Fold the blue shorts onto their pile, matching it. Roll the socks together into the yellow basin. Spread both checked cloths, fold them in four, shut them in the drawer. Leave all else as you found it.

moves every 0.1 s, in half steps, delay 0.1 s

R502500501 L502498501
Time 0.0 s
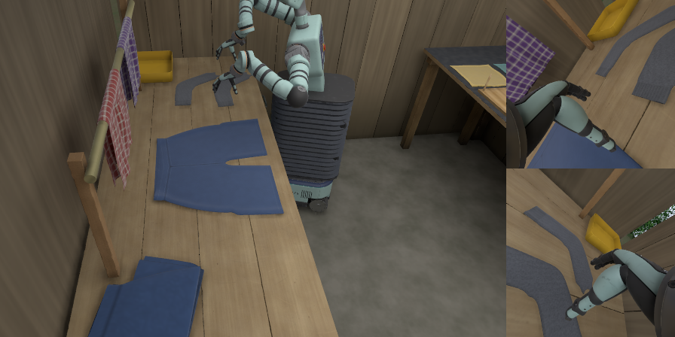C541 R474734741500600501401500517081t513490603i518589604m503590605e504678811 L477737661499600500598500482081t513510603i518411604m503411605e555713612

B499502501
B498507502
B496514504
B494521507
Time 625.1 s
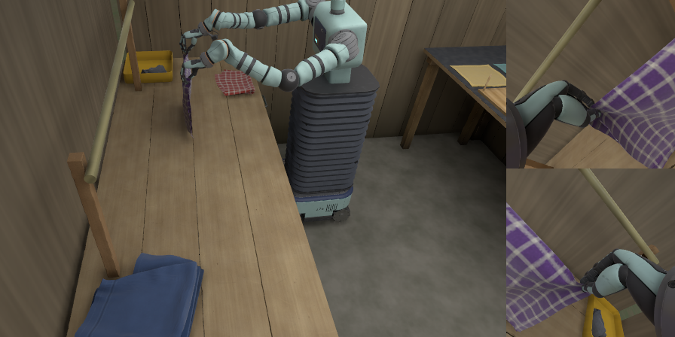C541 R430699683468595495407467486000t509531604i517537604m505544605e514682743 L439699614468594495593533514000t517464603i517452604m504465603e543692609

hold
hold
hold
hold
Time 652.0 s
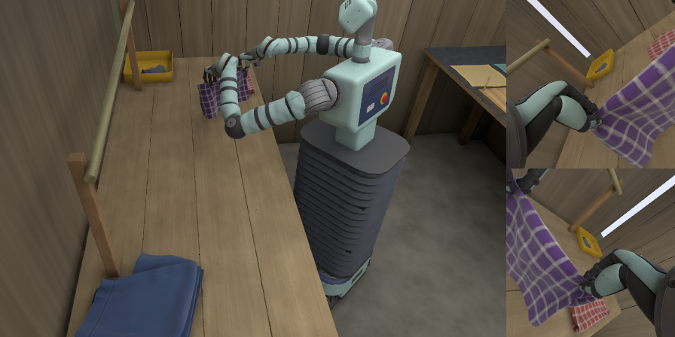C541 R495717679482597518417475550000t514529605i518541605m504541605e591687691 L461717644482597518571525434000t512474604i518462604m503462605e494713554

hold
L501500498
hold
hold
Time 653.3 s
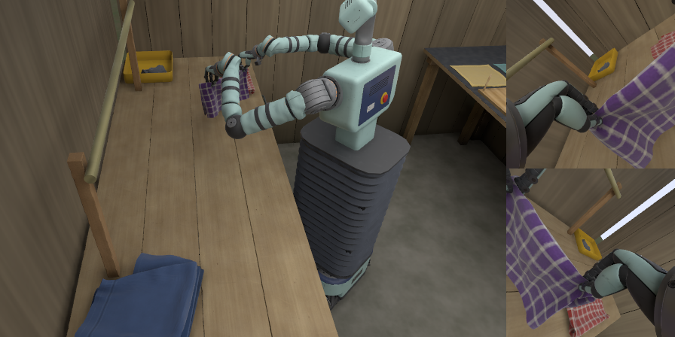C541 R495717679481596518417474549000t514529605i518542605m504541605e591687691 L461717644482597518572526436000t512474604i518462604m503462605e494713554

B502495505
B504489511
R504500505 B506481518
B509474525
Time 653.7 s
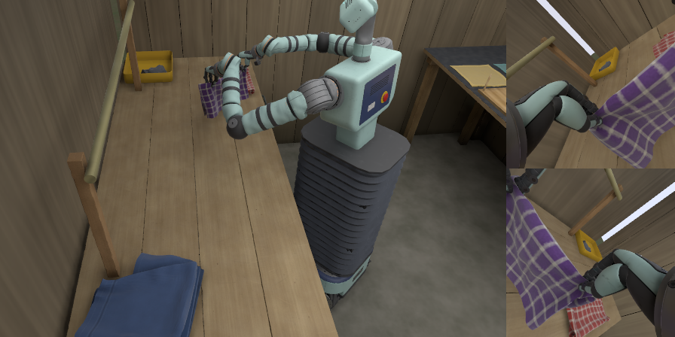C541 R494717679480596518415474546000t514529605i518541605m504541605e590687695 L461717643481597518574526438000t512474604i518462604m503462605e497713555

B512467532
B514461538
B516456544
B518451549
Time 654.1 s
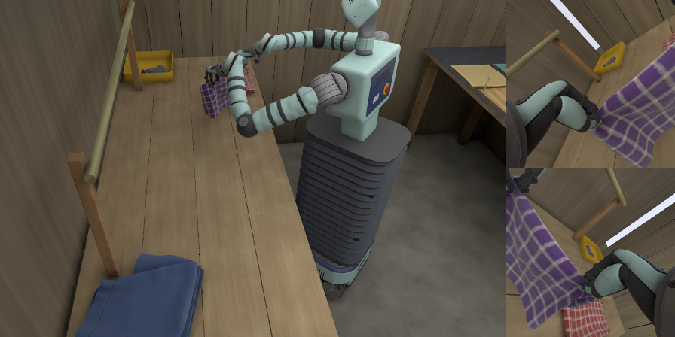C541 R490717682478596515411474536000t514529605i518541605m504541605e584687708 L462717643479597516581526447000t512474604i518462604m503462605e507713559

B520446553
B522442557
B523439561
B524437563
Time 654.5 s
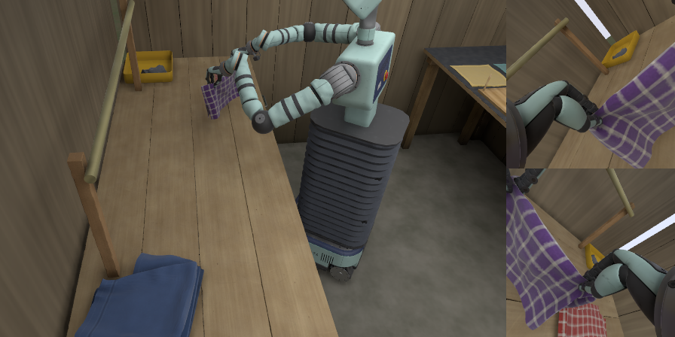C541 R484717685476596511406474520000t514529605i518541605m504541605e572687727 L463717641477597512589526462000t512474604i518462604m503462605e523713567

B525435564
B525434566
B525434566
B525435565
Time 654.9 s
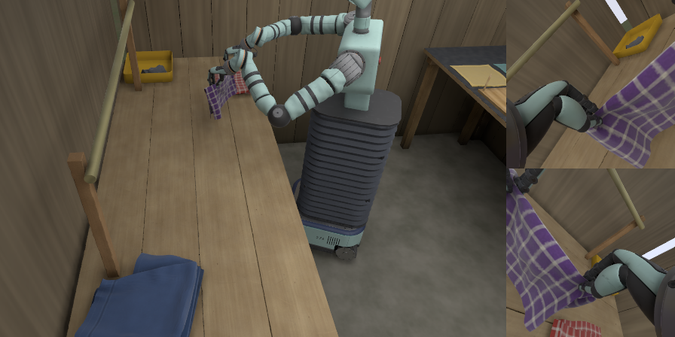C541 R477717687474596506403474501000t514529605i518541605m504541605e554687746 L465717640475597507595526480000t512474604i518462604m503462605e538713579

B525436563
B524438561
B522441558
B520446554
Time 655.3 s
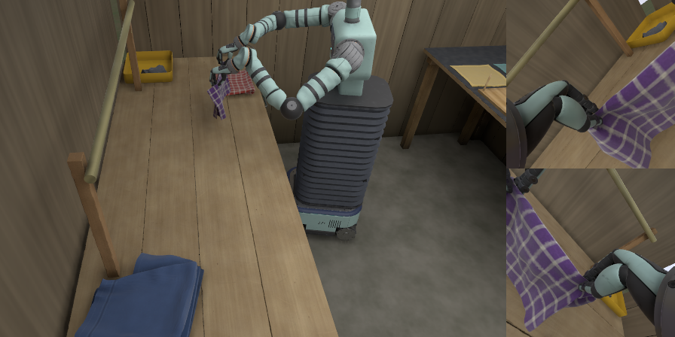C541 R469717688474596501405474483000t514529605i518541605m504541605e535687760 L467717640474597502597526499000t512474605i518462604m503462605e550713593

B519450549
B517455545
B514460540
B512466533
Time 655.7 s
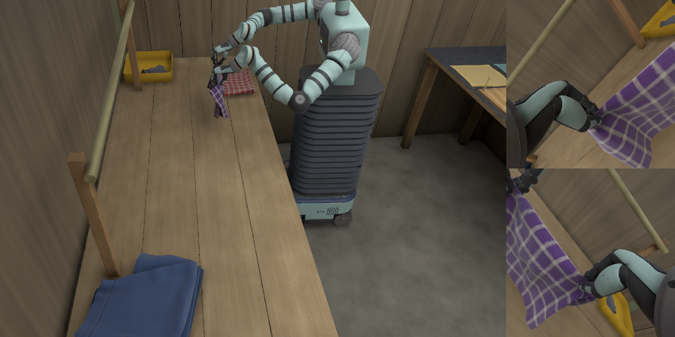C541 R464717688474596498408474470000t514529605i518541605m504541605e518687767 L468717639474597498596526512000t512474605i518462604m503462605e557713604

B509473526
B507480520
B504487513
B502494506
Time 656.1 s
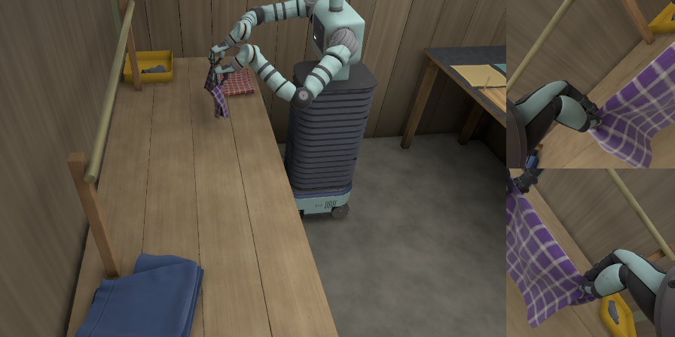C541 R461717687474596496410474464000t514529605i518541605m504541605e511687770 L469717639474597496595526518000t512474605i518462604m503462605e560713610

hold
hold
hold
hold
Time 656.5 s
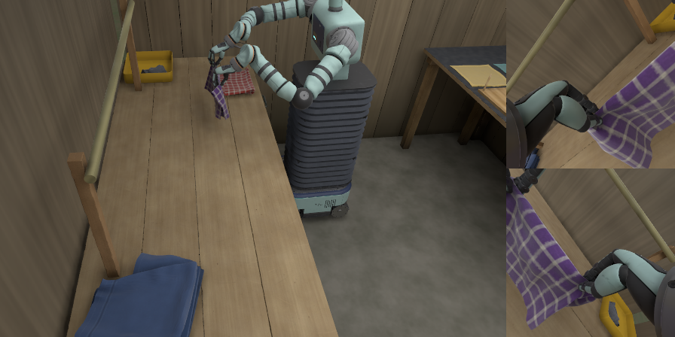C541 R462717687474596496410474464000t514529605i518542605m504541605e510687770 L469717639474597497595526518000t512474605i518462604m503462605e560713610

hold
R502500501 L502498501500500500500
hold
hold
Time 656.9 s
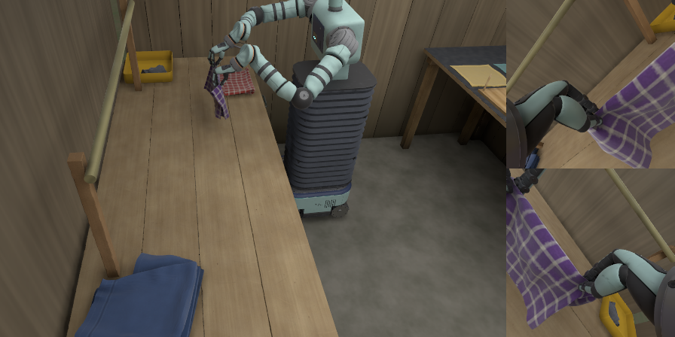C541 R462717687474596496410474464000t514529605i518541605m504541605e511687770 L469717639474597497595526519000t512474605i518462604m503462605e560713610

hold
L502500501
hold
hold
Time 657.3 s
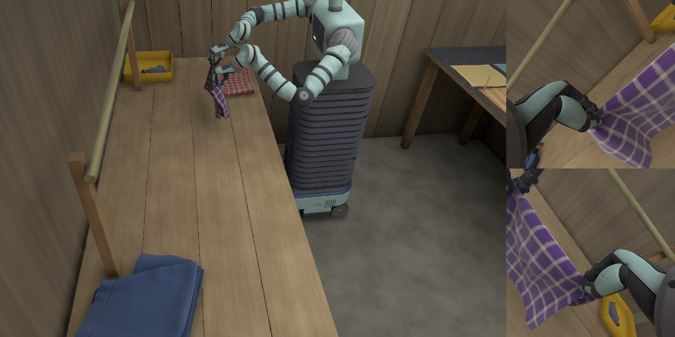C541 R462717687474596496410474464000t514529605i518541605m504541605e511687770 L469717639474597497595526518000t512474605i518462604m503462605e560713610

hold
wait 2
R496504503 L496504500
R487510502499502502500 L488512500499500502500
R480520503499504502500 L480518498
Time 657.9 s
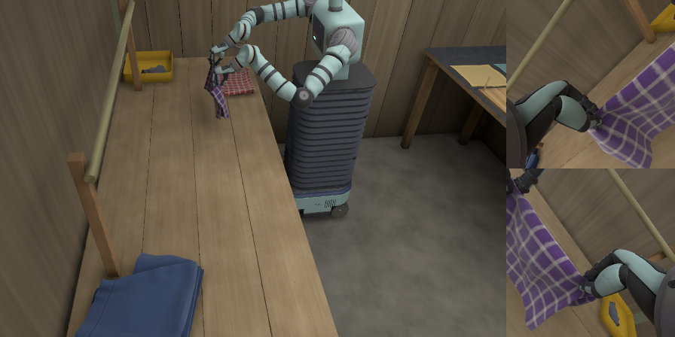C541 R461718687474596496410474464000t514529605i518542605m504541605e511688770 L468718639474597496595526518000t512474605i518462604m503462605e559714611

R476526503498504504500 L476524498498500504500
R477530501498504504500 L478530499
R480532503498504504500 L480532498500500504500
R483536502498504504500 L483534498499500506500
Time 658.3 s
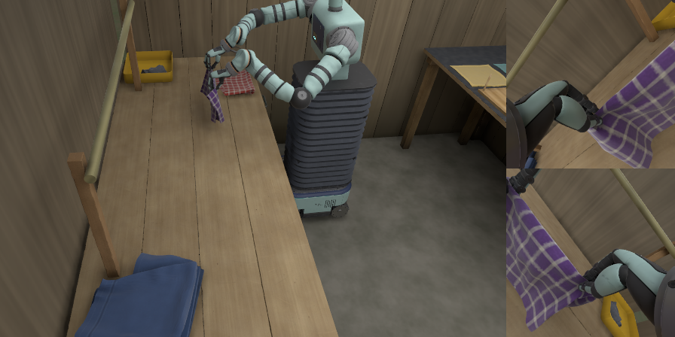C541 R455723687472596495410472467000t514529605i518542605m504541605e511691768 L463724639472596496594528518000t512474605i518462604m503462605e559715613

R487538499500502504500 L488536498499500506500
R490536501499502506500 L492536498499500506500
R496532503498500508500 L498532499499500506500
R510526503500500509500 L511526501498500508500
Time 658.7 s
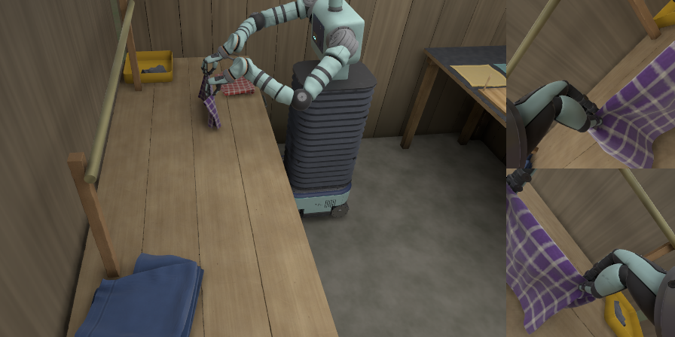C541 R452731686469595495410469469000t514529605i518542605m504541605e513695767 L460731638468595495593532518000t512474605i518462604m503462605e561718614

R524522506500500509500 L523520504498500508500
R536516509500500509500e504518518 L537516504498500508500
R543514510500500509500 L545514506498500508500
R547514510500500509500 L548514508500500509500
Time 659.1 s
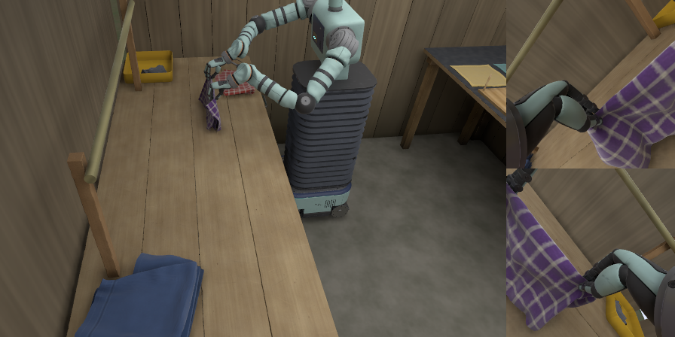C541 R458735687463593494412463469000t514529605i518542605m504541605e514699770 L465735639463593494591538517000t512474605i518462604m503462605e568723612

R547514510498500508500 L547514506500500509500
R544514508498500508500 L545514506498500508500
R541516509501500507500 L542514507498500508500
R541516509501500507500e510520510 L540514506499500506500e541512493
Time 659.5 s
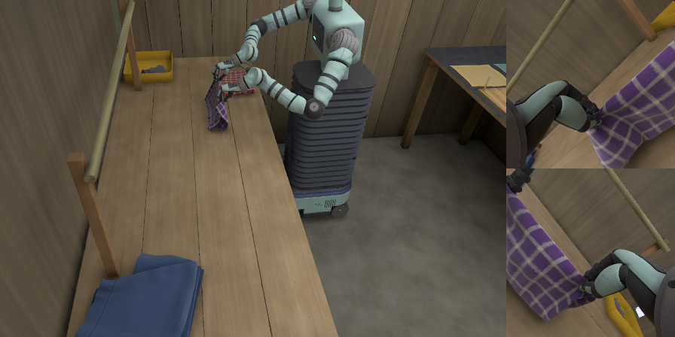C541 R467738688457590493415457470000t514529605i518542605m504541605e516706774 L474738640457590493588543517000t512474605i518462604m503462605e578729611

R541514509500500509500e510518510 L541512504499500506500e540510490
R539512508500502509500 L541512504498500508500
R539514508499502506500 L540514506498500508500
R539514508499500506500 L540514506498500508500
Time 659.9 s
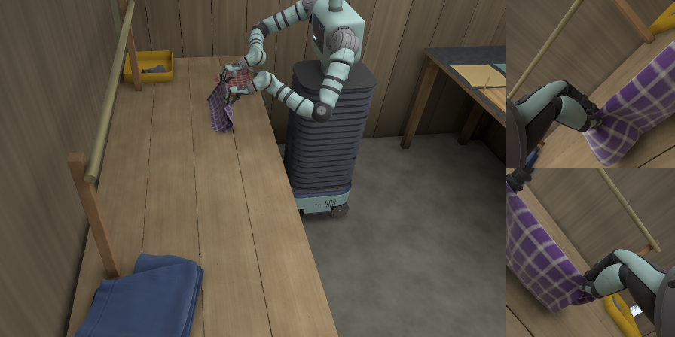C541 R475741690452587493417452470000t514529605i518542605m504541605e519711775 L482741642452587493586549516000t512474605i518462604m503462605e586731610

R538516510501500507500 L540514506499500506500
R538516510500500509500 L538516505499500506500
R539516508500500509500e515520506 L538518505498500508500
R537520507500500509500e513520505 L538520505498500508500
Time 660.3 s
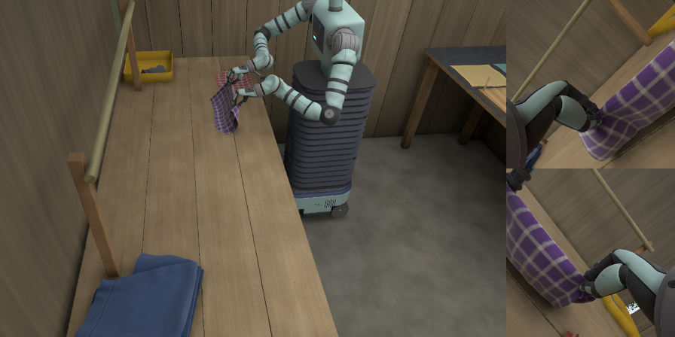C541 R483744691447585492420447470000t514529605i518542605m504541605e523716777 L490744643447585492583553516000t512474605i518462604m503462605e596735611

R535520508498500508500e516524504 L537520504498500508500
R535522508499500506500e518526505 L536522506498500508500
R535522508501500507500e519524503 L536522506498500508500
R536524509500500509500e519524503 L537524504500500509500
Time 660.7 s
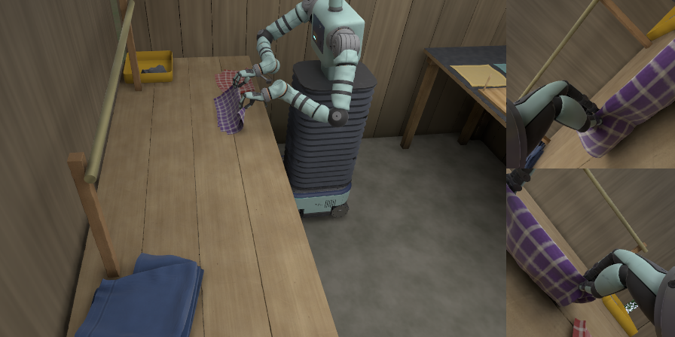C541 R490748692443582491423443471000t514529605i518542605m504541605e526721778 L497748644443581491580558515000t512474605i518462604m503462605e605737613

R536524509500500509500e520522502 L537524504500500509500
R535526508500500509500e520522502 L534524505498500508500
R535526508498502508500e521522503 L534524505498500508500
R533524507498502508500 L534524505498500508500
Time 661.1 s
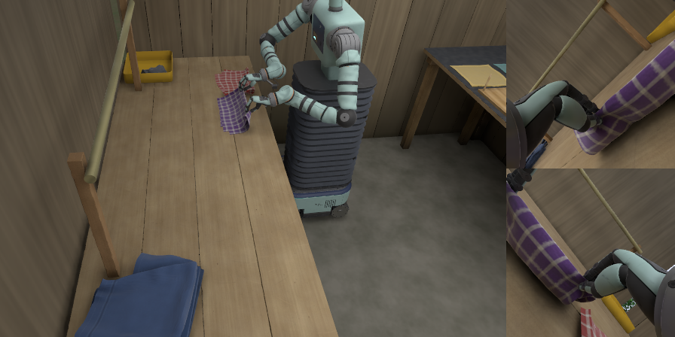C541 R497753693438578490427438471000t514529605i518542605m504541605e530726778 L504753645438578491576563515000t512474605i518462604m503462605e615738616

R535524508501500507500 L537524504499500506500
R535524508501500507500 L537524504499500506500e541502513
R535524508 L534524505499500506500e539500512
R533524507500500504500 L534524505499500506500
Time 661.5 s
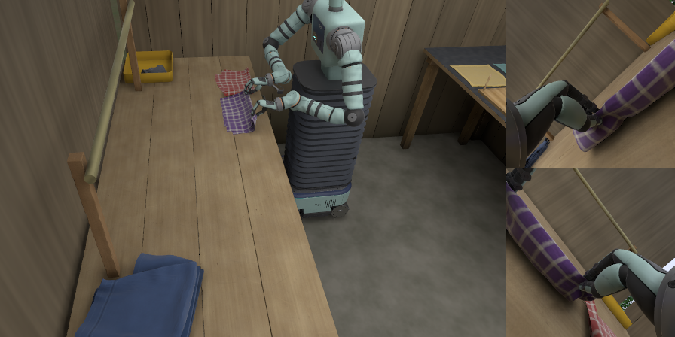C541 R504758694434574490430434472000t514529605i518542605m504541605e535731778 L512758646434574490573567514000t512474605i518462604m503462605e624739619

R532524508499500506500 L533522502
R527520508 L529520502498500504500
R519514506 L521514503
R510508503 L511508501
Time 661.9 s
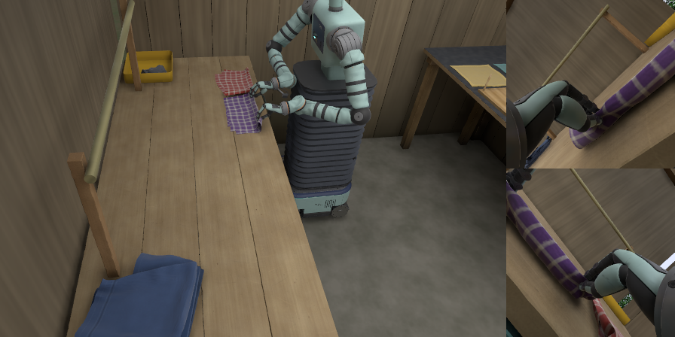C541 R510763695432572489432432472000t514529605i518542605m504541605e539734778 L518763647432572490571569514000t512474605i518462604m503462605e631739623

R504504502
hold
R501500503499500502500
hold
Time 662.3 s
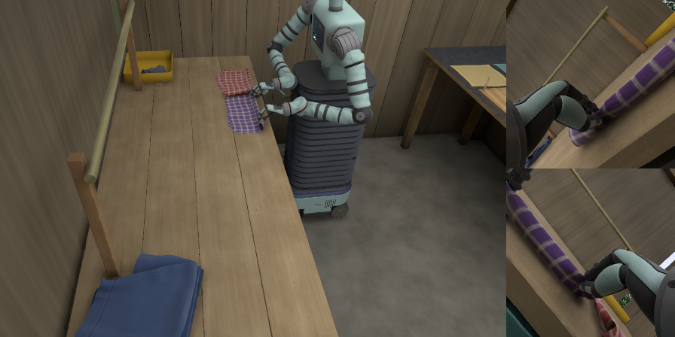C541 R511763695432572489432432473000t514529605i518542605m504541605e540734778 L518763647432572490571569514000t512474605i518462604m503462605e631739623

hold
Rt504538479i496474484m500488492 Lt506461480i496523485m502512492
Rt502527487i498484491m500496496 Lt504470487i498513492m501504496
R504500502t500504497i500506500m499511500 Lt501492497i500492500m500489499
Rt499487500i500518501m499521500 Lt501510500i500478501m500480500
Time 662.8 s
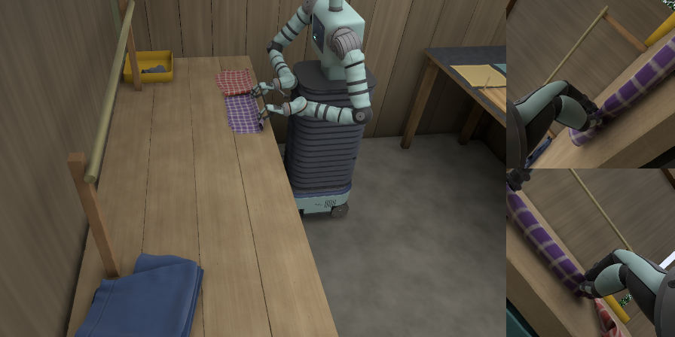C541 R511763695431572489432432473001t514531604i518544606m504544605e540734778 L518763647432572490571569513001t512472604i518459605m503458605e631739623

Rt499483500i500521499m499519500 Lt501514500m500477500
Ri500517499m500514500 L503500499502500501500t500516501i500481500m500483500
Rt499493500i500508499m500505500 Lt500507500i500491500m500492500
Rt500498500i500502500 Lt500502500i500497500m500498500
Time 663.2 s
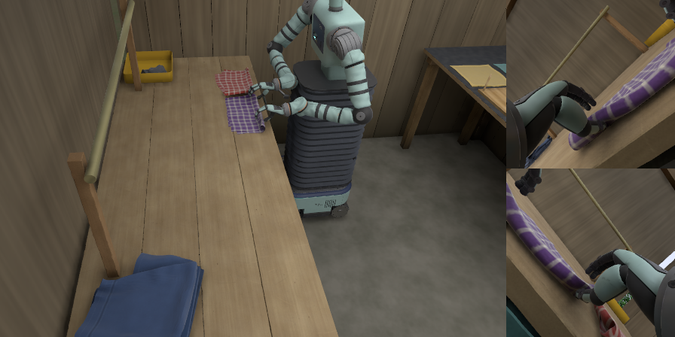C541 R511763695431572489432431473036t513515604i518564605m503564605e540735778 L518763647432572490571569514037t513486604i518436605m503436605e632739623

Lt500499500
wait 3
L502498501
R502500501
R504500502 L504500502
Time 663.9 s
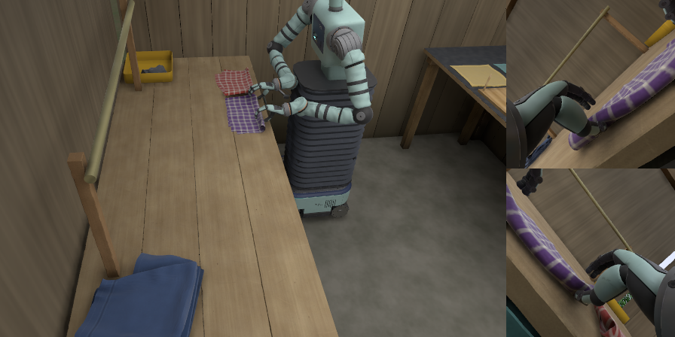C541 R511763695431572489432431473037t513515604i518564605m503564605e540735778 L519763647431572490571569514036t513485604i518436605m503436605e632739623

hold
hold
R503502504 L502500501
L503500499
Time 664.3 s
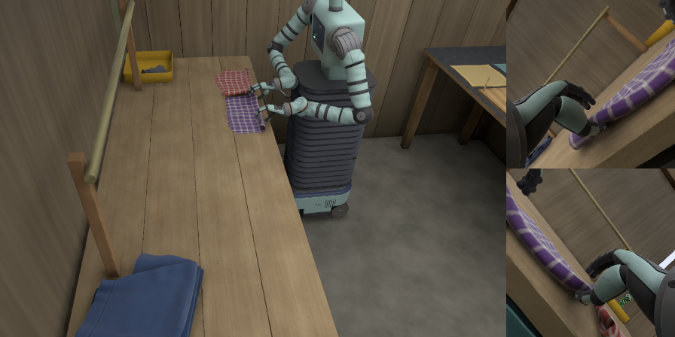C541 R512763696431572489432431473037t513515604i518564605m503564605e540735779 L519763647431572490571569514036t513485604i518436605m503436605e632739623

R502500501
L504500502
R502500501
L502500501
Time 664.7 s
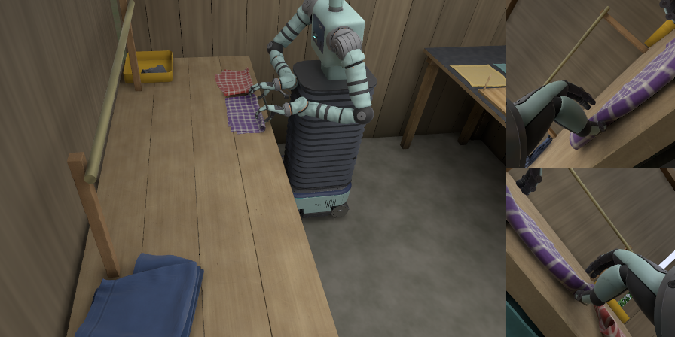C541 R512763696431572489432431473037t513515604i518564605m503564605e540735779 L519763647431572490571569514036t513485604i518436605m503436605e632739623

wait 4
R500500500
hold
hold
hold
Le515512536
Le528524573
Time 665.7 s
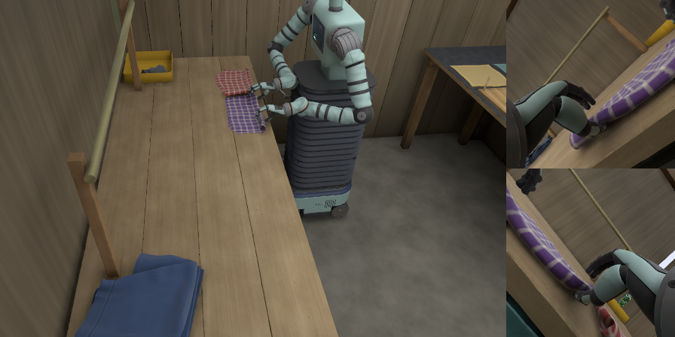C541 R512763695431572489432432473037t513515604i518564605m503564605e540735779 L519763647432572490571569514036t513485604i518436605m503436605e634740626

Le528524586
Le520520584
L502500501e514514578
R506500501 L506500501e513506560
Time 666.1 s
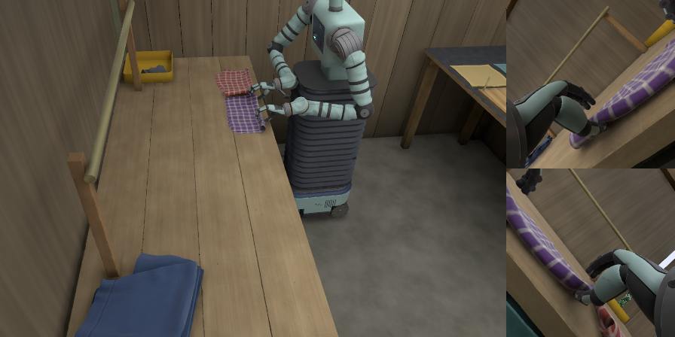C541 R512763696431572489432431473037t513515604i518564605m503564605e540735779 L519763647432572490571569514036t513485604i518436605m503436605e639744644

R516498504 L517498502
R528496507501500498500e507506504 L528494504
R535490508 L535490503499500497500
R529482509502500496500 L531484501501500494500
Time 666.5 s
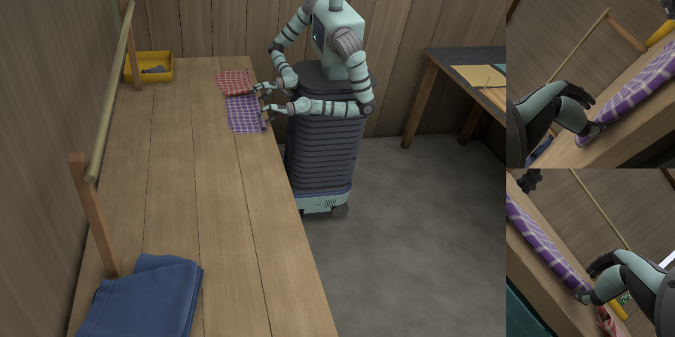C541 R517762697432573489432432472037t513515604i518564605m503564605e542736779 L525762647432573490571569514036t513485604i518436605m503436605e644742647

R516474509501500489500 L517476498503500490500
R503468506502500485500 L505468496502500488500
R497460505502500483500 L498458495502500483500
R497456505502500483500e493494505 L498454495502500480500
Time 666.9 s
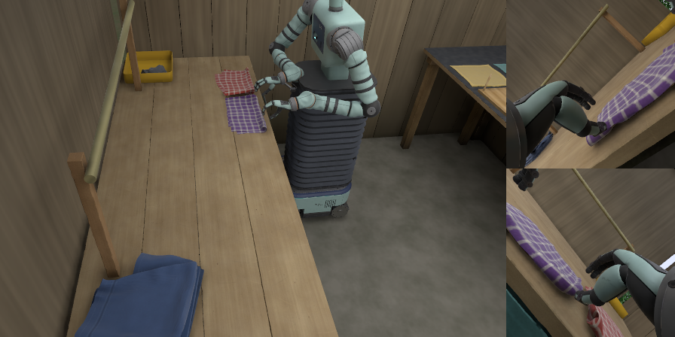C541 R519755698440579491425440471037t513515604i518564605m503564605e543736782 L527755646439579491577561516036t513485604i518436605m503436605e643740636

R496458507503500481500e493494501 L498458495502500480500
R492460507504500480500 L494460494503500479500
R488462505503500479500 L489462494504500477500
R486466504502500480500 L483464493502500480500e443534533
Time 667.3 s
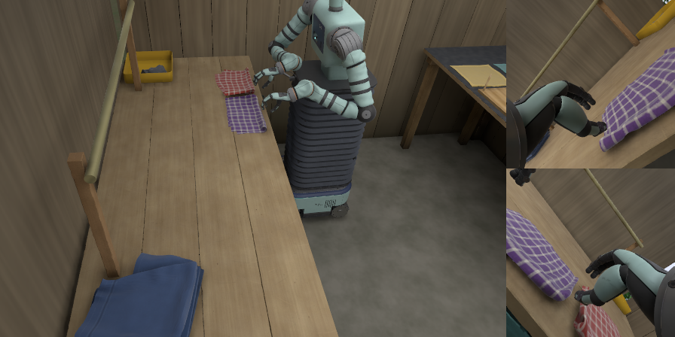C541 R518747700453588493417453470037t513515604i518564605m503564605e542736782 L526746645453588493586548517036t513485604i518436605m503436605e633740627

R486476504502500485500 L483472493502500485500e447564658
R488482505501500489500 L489484499502502488500e445556707
R490484506503500490500 L492490502502502488500e447524612
R487484502502500488500 L489488496502500488500e449508506
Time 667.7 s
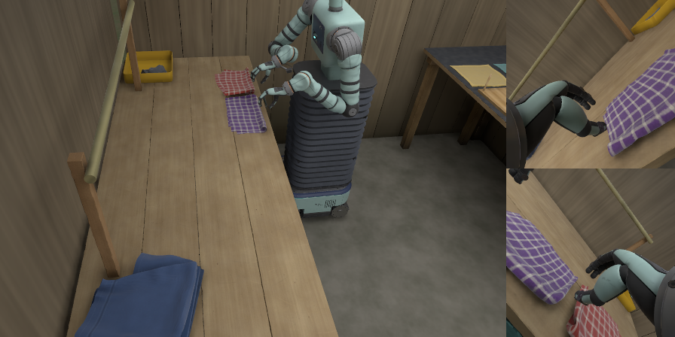C541 R515742701463593494413463469037t513515604i518564605m503564605e541736780 L523742644462592494591538516036t513485604i518436605m503436605e622750656

R476478498502502483500 L482478488502500483500e429508463
R466472499503502481500 L473470487503500479500e402504457
R462470502503500479500 L464468487504498477500e392496461
R461472504503500479500 L464472487503498479500e395488467
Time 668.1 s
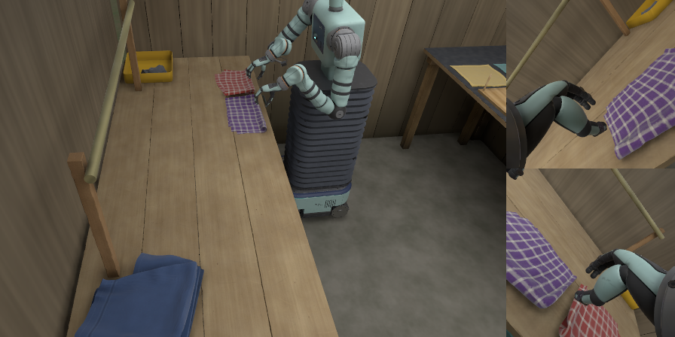C541 R509737700477597496408477469037t513515604i518564605m503564605e540735776 L518737641476597497595524518036t513485604i518436605m503436605e603751647

R467478502502500483500 L470478488501500482500e417486477
R477484501502500488500 L480484491501500487500e441488486
L490492497e471492491
R499498502
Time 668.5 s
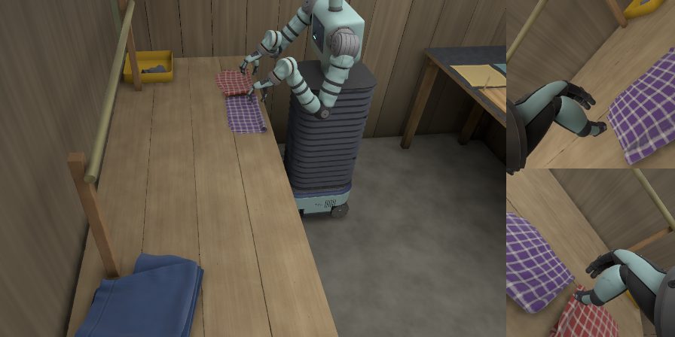C541 R503733701487599498406487468037t513515604i518564605m503564605e538733772 L513733639486599498597514518036t513485604i518436605m503436605e589748644

hold
hold
B499500500
B494500500
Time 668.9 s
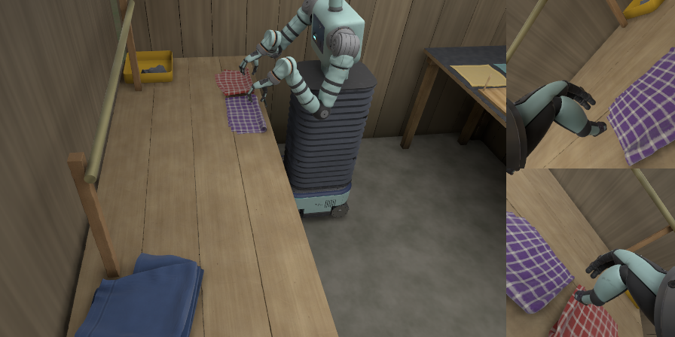C541 R503733701486599498406486469037t513515604i518564605m503564605e538733772 L513733639486599498597514518036t513485604i518436605m503436605e590748644

L503498499 B485500500
B474501499
B464501499
B455501499
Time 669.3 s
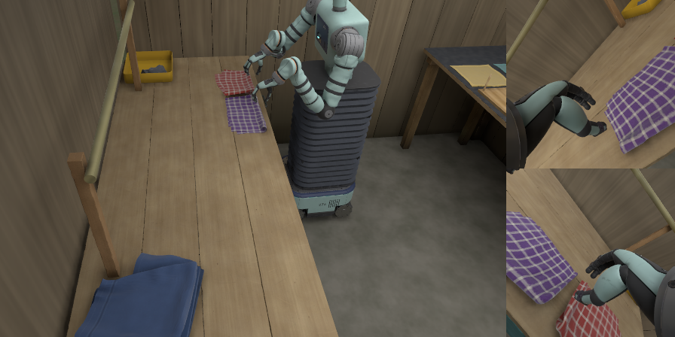C541 R513733702487599498406487469037t513515604i518564605m503564605e549733773 L523733641486599498597514518036t513485604i518436605m503436605e600748645

B447501499
B441501499
B438501499
B435501499
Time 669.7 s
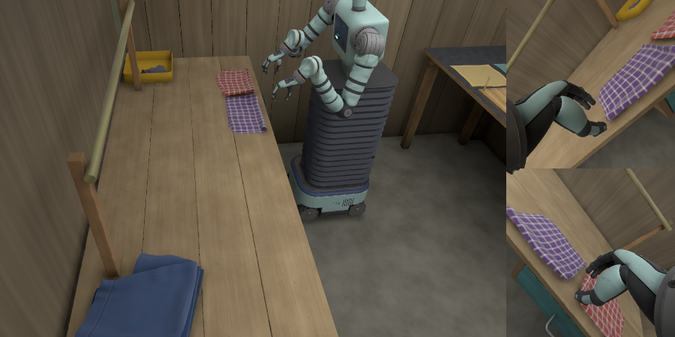C541 R539733706486599498406486469037t513515604i518564605m503564605e574733777 L548733645486599498597514518036t513485604i518436605m503436605e625748649

L502500501 B433501499
B434501499
B436501499
B440501499
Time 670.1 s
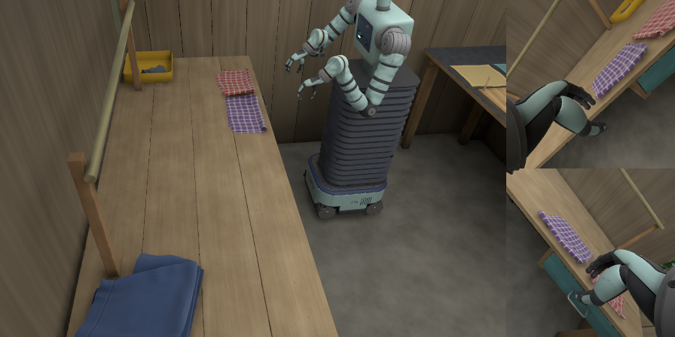C541 R568733711486599498406486469037t513515604i518564605m503564605e602733781 L577733649486599498597514517036t513485604i518436605m503436605e653748653

B445501499
B452501499
B461501499
B470501499
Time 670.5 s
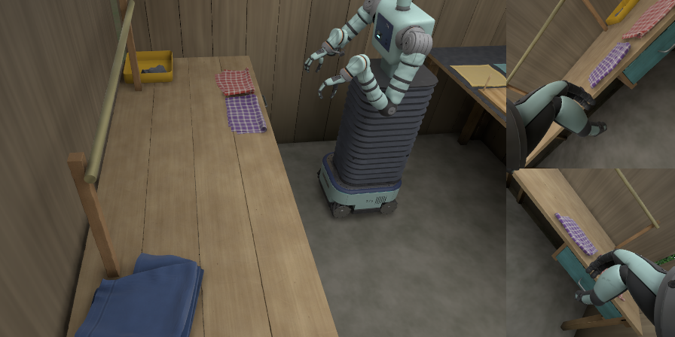C541 R589733714486599498406486470037t513515604i518564605m503564605e624733784 L598733652486599498597514517036t513485604i518436605m503436605e674748655

B480500499
B490500500
hold
hold
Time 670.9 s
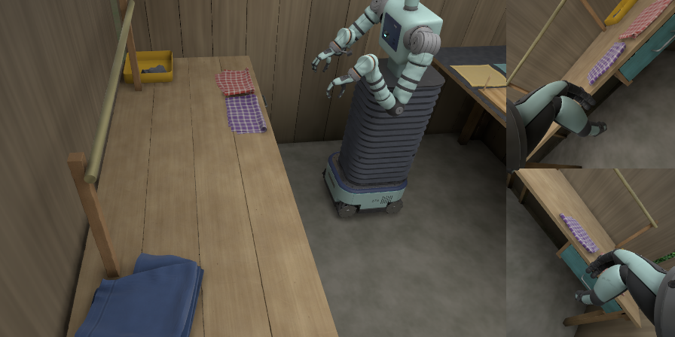C541 R594733714486599498406486470037t513515604i518564605m503564605e630733785 L603733653486599498598514517036t513485604i518436605m503436605e680748656

hold
hold
hold
hold
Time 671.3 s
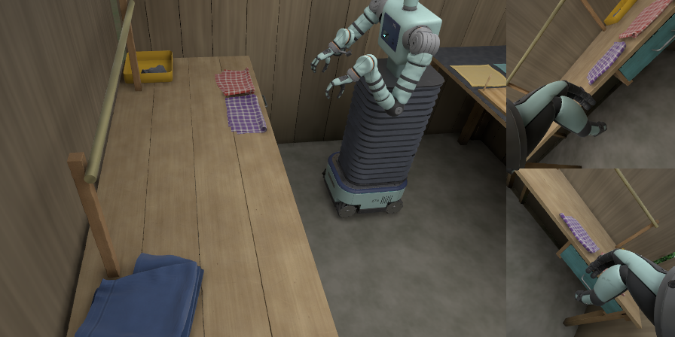C541 R594733714486599498406486470037t513515604i518564605m503564605e629733785 L603733653486599498598514517036t513485604i518436605m503436605e679748656

R502500501
hold
hold
hold
R502506501 L502506501e498506504
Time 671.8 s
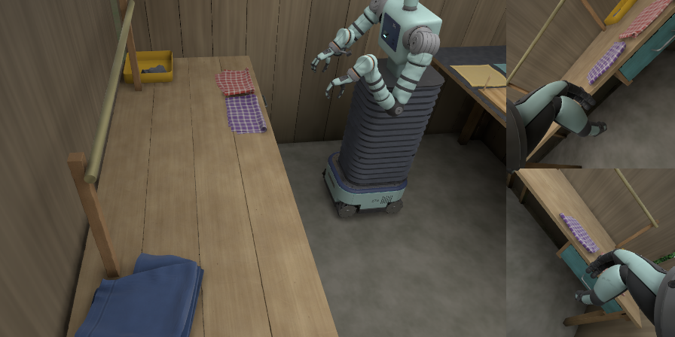C541 R594733714486599498406486470037t513515604i518564605m503564605e629733785 L603733653486599498598514517036t513485604i518436605m503436605e679748656

R502522501e499522497 L502520501e496522511
R500538500e496542495 L500538500e493540517
R500548500501500498500e482542504 L500550500e493550517
R500556500e476542510 L499556502501500498500e498552515
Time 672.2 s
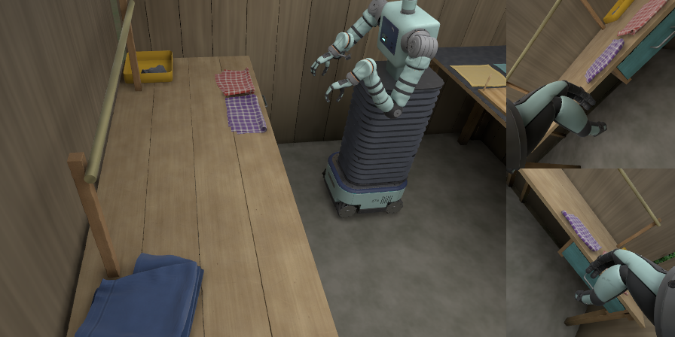C541 R594741714487599498406487470037t513515604i518564605m503564605e628740786 L603741652486599498598514517036t513485604i518436605m503436605e679756659

R500548500e486546504 L502548501e495548513
R501538503e494552494 L504540502e490546515
R504536502e497554489 L502538501e487548516
R502540501e499556490 L502538501e486548517
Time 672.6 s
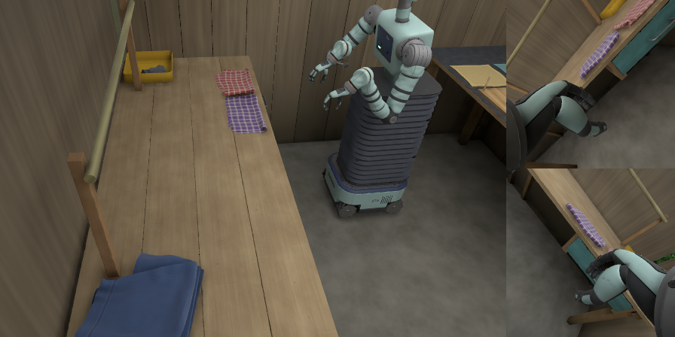C541 R594751714487599498406487470037t513515604i518564605m503564605e626751785 L603751652487599498598513517036t513485604i518436605m503436605e678766662

R502538501e498558487 L502538501e484548521
R503532499499500502500e501558482 L502540501e483548518
R503522499e503560470 L500536500499500497500e475546516
R502506501e504536477 L500520500e480526507
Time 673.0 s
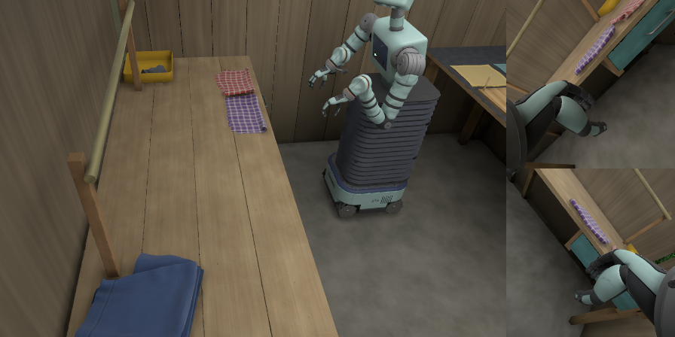C541 R594758714487599498406487470037t513515604i518564605m503564605e626764781 L602760652488599498598512517036t513485604i518436605m503436605e674777666

Le495506502
hold
hold
hold
